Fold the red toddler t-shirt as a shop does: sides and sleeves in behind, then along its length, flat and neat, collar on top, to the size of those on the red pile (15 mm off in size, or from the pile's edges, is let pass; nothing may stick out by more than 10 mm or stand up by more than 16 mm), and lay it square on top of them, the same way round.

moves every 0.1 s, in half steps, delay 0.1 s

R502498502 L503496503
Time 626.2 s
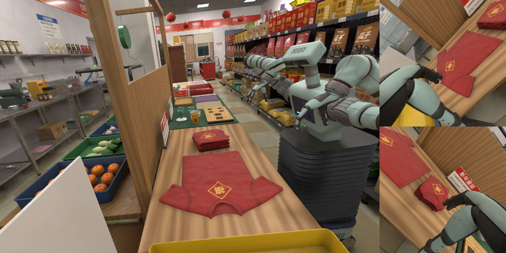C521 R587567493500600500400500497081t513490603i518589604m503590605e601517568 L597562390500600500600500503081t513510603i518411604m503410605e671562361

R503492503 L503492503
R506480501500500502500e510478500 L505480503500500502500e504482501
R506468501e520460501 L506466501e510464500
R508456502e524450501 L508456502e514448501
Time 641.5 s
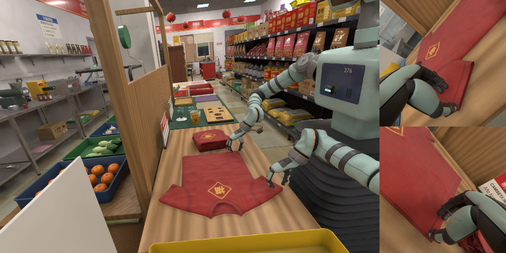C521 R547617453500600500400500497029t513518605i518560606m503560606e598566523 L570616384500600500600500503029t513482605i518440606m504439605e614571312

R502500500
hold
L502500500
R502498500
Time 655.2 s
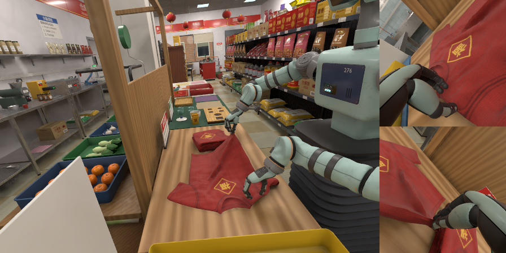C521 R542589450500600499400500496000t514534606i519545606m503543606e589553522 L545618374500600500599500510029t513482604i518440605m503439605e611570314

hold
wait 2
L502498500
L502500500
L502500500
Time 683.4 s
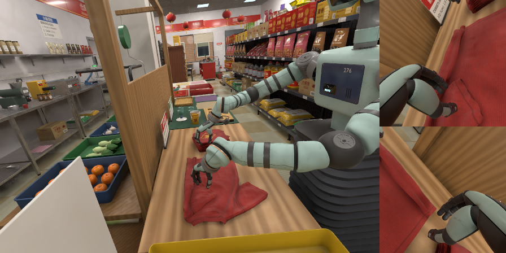C521 R507598446500600501400500497030t513518604i517560605m503561605e581559502 L501613388500600500566500425029t512482605i518440605m504440606e583558345

L507530516500516500500
L505524507
L503518503
L504508499
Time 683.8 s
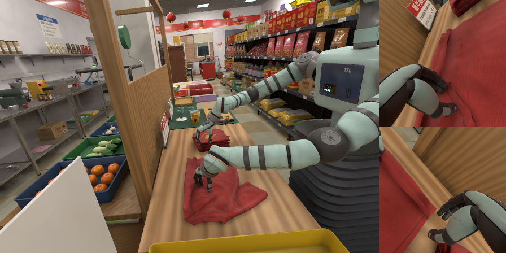C521 R507598446500600501400500497030t513518604i517560605m503561605e581559502 L501619389500600500563500422029t512482605i518440605m504440606e582558351

hold
L504496499
hold
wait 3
L505494497
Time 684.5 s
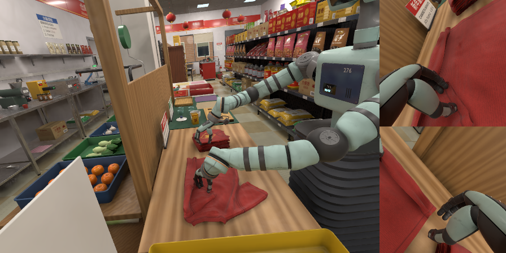C521 R507598446500600501400500497030t513518604i517560605m503561605e581559502 L501619389500600500563500422029t512482605i518440605m504440606e582559351

hold
hold
hold
L504498501t500499500i500501500m500502500
Lt500495500i500505500m500506500
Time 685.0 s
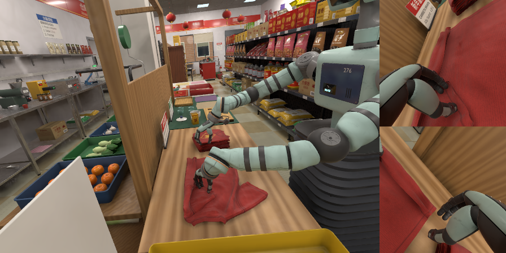C521 R507598446500600501400500497030t513518604i517560605m503561605e581559502 L501619389500600500563500422029t512482605i518440605m504440606e582559351

hold
Lt500495500i500505500m500506500
Lt500495500i500505500m500506500
Li500505500m500506500
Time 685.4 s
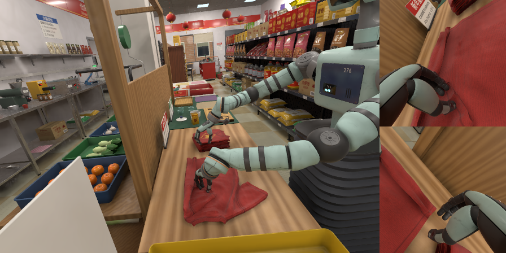C521 R507598446500600501400500497030t513518604i517560605m503561605e581559502 L501619389500600500563500422017t513476605i518446605m504447606e582559351

Lt500495500i500505500m500506500
Lt500495500i500505500m500506500
Lt500495500i500505500m500506500
Lt500495500i500506500m500506499
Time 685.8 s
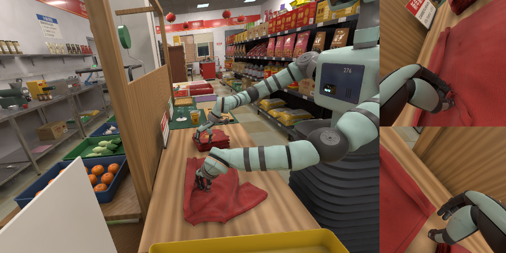C521 R507598446500600501400500497030t513518604i517560605m503561605e581559502 L501619389500600500563500422006t513471605i518451606m504454606e582559351

Lt500495500i500506500m500506499
Lt500494499i500506499m500506499
Lt500493499i500507498
Lt500494499i499503499m500502499
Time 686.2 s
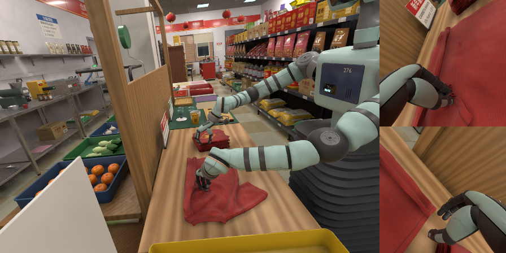C521 R507598446500600501400500497030t513518604i517560605m503561605e581559502 L501619389500600500563500422000t513469605i519456606m503459606e582559351

Lt501490497i499507498m500503498
Lt501483494i498511496m501506497
Lt502479492i498514494m501508496
hold
hold
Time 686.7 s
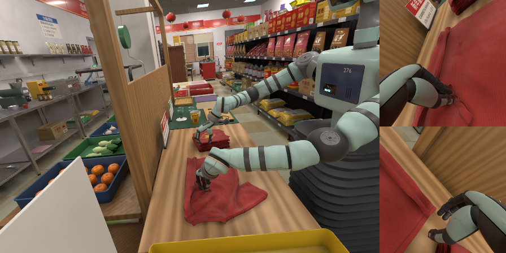C521 R507598446500600501400500497030t513518604i517560605m503561605e581559502 L501619389500600500563500422000t513468606i520458606m504459606e582559351

Lm500508496
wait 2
L504492499t501479492
L506488499
L511486498
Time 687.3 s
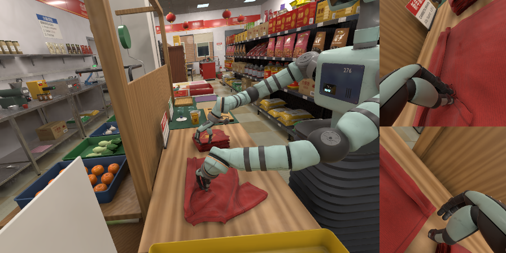C521 R507598446500600501400500497030t513518604i517560605m503561605e581559502 L501618389500600500563500422000t513468606i520458605m505460606e583559350

L513486497500500502500
L518490494
L524494493
L524498493
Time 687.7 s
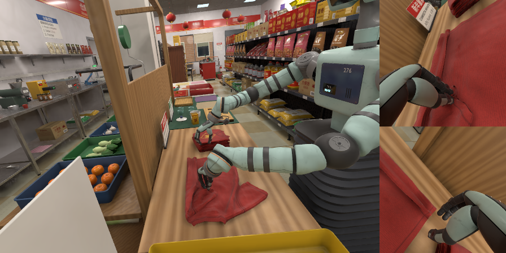C521 R507598446500600501400500497030t513518604i517560605m503561605e581559502 L504617388499600500563500422000t513468606i520458605m505460606e585561344

L521502497
L517502498
L511502498
L506500499
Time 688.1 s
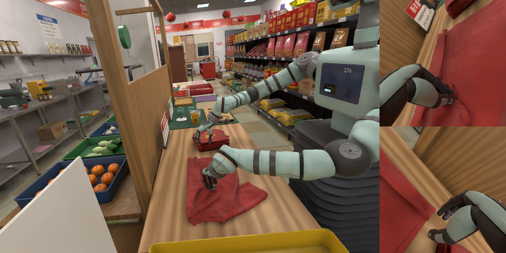C521 R507598446500600501400500497030t513518604i517560605m503561605e581559502 L507618387499600500563500422000t513468606i520458605m505460606e587563340

hold
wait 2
L502498500t501480492m499507496
Lt500490496i497504498m499499498
L502498500t500505498i498491500m499487499
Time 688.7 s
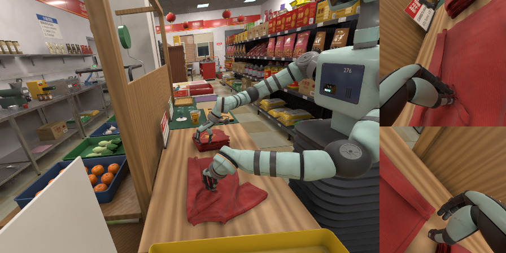C521 R507598446500600501400500497030t513518604i517560605m503561605e581559502 L507618387499600500563500422000t513468605i520458605m503460606e587563341

L502498500t500513499i499483500m500479501
L502498500t501515500i499481500m500482500
L500498500t500511500i499487500m500490500
R504498501 Lt500504500i499495500m500498499
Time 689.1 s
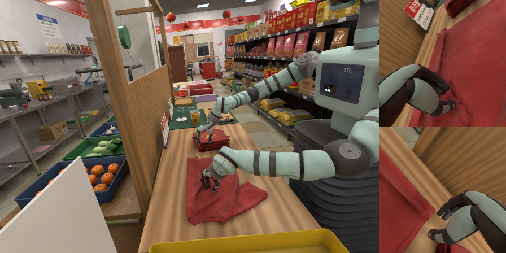C521 R507598446500600501400500497030t513518604i517560605m503561605e581559502 L507619387499600500563500422028t513481605i518440605m503440605e587563341

R508498500
R513498499 Li500501500
R516498500 L502496500
R520500501
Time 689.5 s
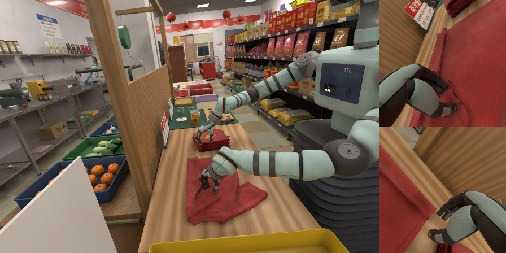C521 R510599446500600501400500497030t513518604i517560605m503561605e582559503 L507619387499600500563500422029t513481604i517440605m503440605e587563341

R525500500 L502496500
R527500498 L502490500
R529500498498500500500 L502480500
R531500499 L507470497
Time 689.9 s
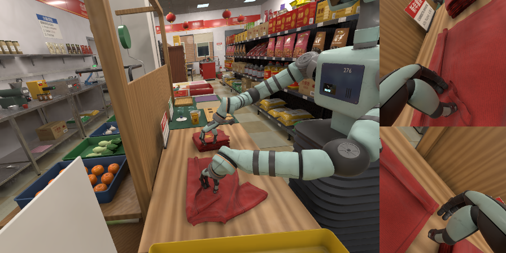C521 R514600445500600500400500497030t513518604i517560605m503561605e584562505 L507617387499600500563500422029t513481604i518440605m503440605e587562341

R533502499 L512462494
R535502498 L522456493
R535500498 L532452493
R535502500 L547454490e516488448
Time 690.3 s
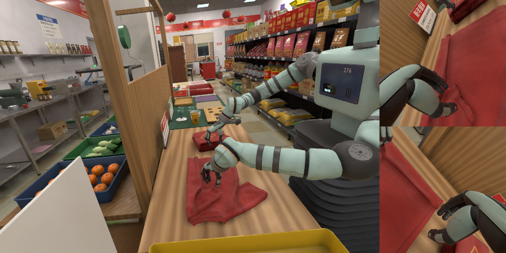C521 R522601445500600500400500497030t513518604i517560605m503561605e587564508 L512607386499600500563501422029t513481604i518440605m503440605e589561333

R533502499 L560458489
R533502499 L573466488
R531502499 L578472489
R527500498 L582480490
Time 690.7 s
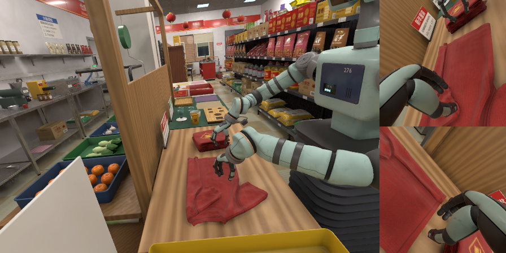C521 R528601445500600500400500497030t513518604i517560605m503561605e590566510 L525601384499600500563501422029t513481604i518440605m503440605e597560320

R525500500e504500509 L580488492
R522500501 L571492496
R516500500 L560496497
R512498501 L546498498
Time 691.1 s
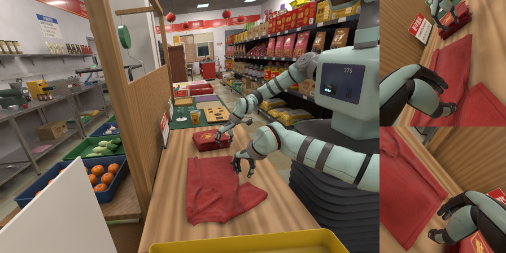C521 R533602445500600500400500497030t513518604i517560605m503561605e591567511 L541600382499600500563501422029t513481604i518440605m503440605e605560311

R508498500 L529498498
L515498499
R504498501 L506498501
hold
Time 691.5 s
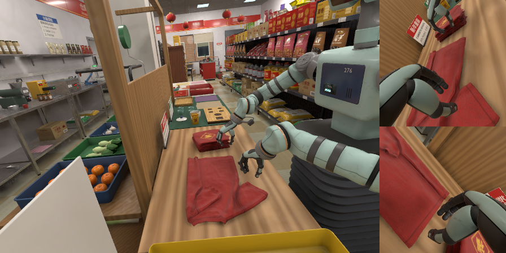C521 R534602445500600500400500497030t513518604i517560605m503561605e591567512 L544600382499600500563500422029t513481604i518440605m503440605e607560309

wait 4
L500498500
hold
hold
hold
Rt500501500i500499500 L502498500500496500500t500498500i500501500
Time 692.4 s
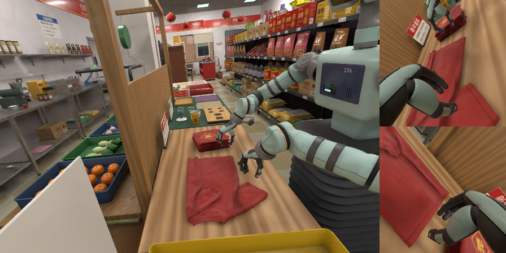C521 R534602445500600500400500497030t513518604i517560605m503561605e591567512 L544600382499600500563500422029t513481604i518440605m503440605e607560309

Rt501509499i500494499m500498500 L504498501500490500500t500493499i500505499m500502500
R502498498t500502500i500498500 L504498501500486500500t500498500i500502500m500501500
Rt500507499i500496499m500498500 L504498501500482500500t500493499i500505499m500502500
R504500499t499498500i500502500 L506498501500476500500t500502500i500499500
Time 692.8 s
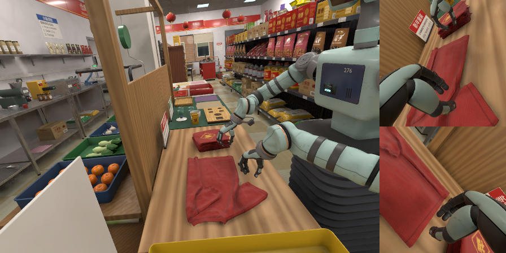C521 R534602444500600500400500497022t513523604i517556605m503559605e591567511 L544600382500600500570500429022t513477604i517443605m503441605e608561309

R504500499500502502500 L506500501500474500500
R504502499i500502501 L506500501500474500500
L506500501500474500500
R502502500 L506502501500474500500
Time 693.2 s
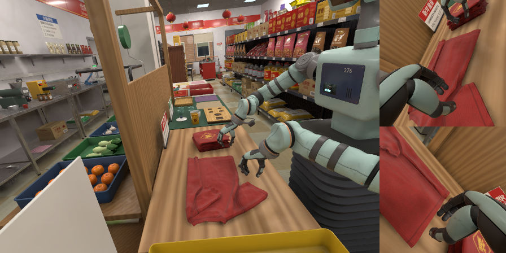C521 R534603444500600500400500498025t512521604i517558606m503558605e592568511 L545601382500600500584500446024t513479604i518442605m503442605e609563310

R502502498 L504504501500474500500
R504504499500502500500 L504504501500474500500
R504504499 L506504501500474500500
R504504499 L506506501500474502500
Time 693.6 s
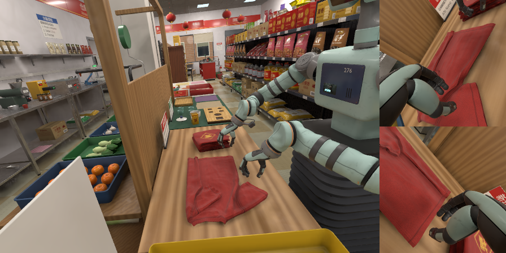C521 R534605444500600500400500499025t512521604i517558606m503558605e592569511 L546602382500600500593500462024t513479604i518442605m503442605e609567312

R504504499 L504506501500474502500
R504506499500502500500 L504506501500474500500
R502506498 L506506501500474500500
R502506498 L506506501498474500500
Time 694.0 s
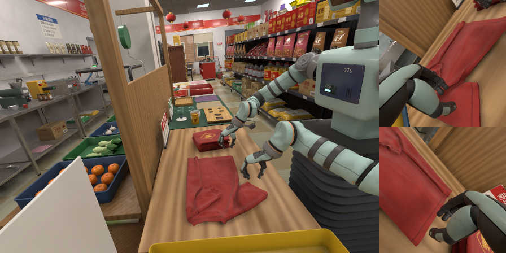C521 R535606443500600500400500499025t512521604i517558606m503558605e593570510 L547604382500600501598500481024t513479604i518442605m503442605e610571316

R504506499 L504508501498474500500
R504506499500502500500 L504508501500474500500
R504506501 L504508501500474500500
R504506501 L504508501500474500500
